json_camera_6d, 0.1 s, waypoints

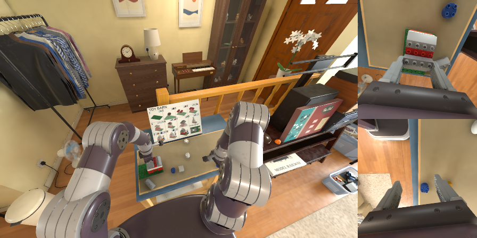R 223 289 737, 0 72 69, -45 -62 64, 76. L -178 264 747, 1 73 68, 31 65 -70, 62. Base. Camera 821, 0 -72 -69
{"right": {"position": [0.223, 0.289, 0.737], "rotation": [-0.891, 0.314, -0.327, -0.453, -0.618, 0.642], "gripper": 0.076}, "left": {"position": [-0.178, 0.264, 0.747], "rotation": [0.951, -0.217, 0.220, 0.308, 0.647, -0.697], "gripper": 0.062}, "base": [0.000, 0.000, 0.000]}

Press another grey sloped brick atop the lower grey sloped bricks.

{"right": {"position": [0.223, 0.289, 0.735], "rotation": [-0.891, 0.314, -0.327, -0.453, -0.618, 0.642], "gripper": 0.076}, "left": {"position": [-0.178, 0.266, 0.748], "rotation": [0.951, -0.218, 0.220, 0.310, 0.645, -0.699], "gripper": 0.053}, "base": [0.000, 0.000, 0.000]}
